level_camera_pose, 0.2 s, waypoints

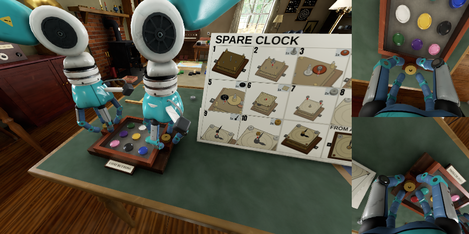R -27 219 208, 1 100 0, -93 1 36, 37, tips 0 -26 123, 25 0 123, 0 25 123, -26 0 123. L -199 220 257, 0 100 0, 71 0 -71, 38, tips 0 25 123, 25 0 123, 0 -26 123, -26 0 123. Base. Head -10 37. Camera 271, 0 60 80, 100 0 0
R493555302501600500407501536037t500500500i500500500m500500500r500500500 L450555314500600500571500429038t500500500i500500500m500500500r500500500 B500500500 E500500

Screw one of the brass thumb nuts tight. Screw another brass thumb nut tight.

R493555302500600499400500490037m500499500r500500499 L450555314500600500595500468038t500499500m500501500
